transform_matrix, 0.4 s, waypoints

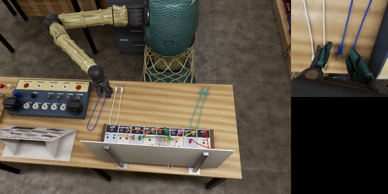R 555 -387 886, -2 1 -100, -25 -97 0, 53. Base. Camera 1233 19 2160, -46 -10 -88, -8 99 -7
matrix: 0.967 -0.253 -0.021 0.555 -0.253 -0.967 0.006 -0.387 -0.022 -0.001 -1.000 0.886; gripper: 0.053
base: 0.000 0.000 0.000

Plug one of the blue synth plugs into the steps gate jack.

matrix: 0.977 -0.212 -0.014 0.571 -0.212 -0.977 0.007 -0.393 -0.016 -0.004 -1.000 0.872; gripper: 0.028
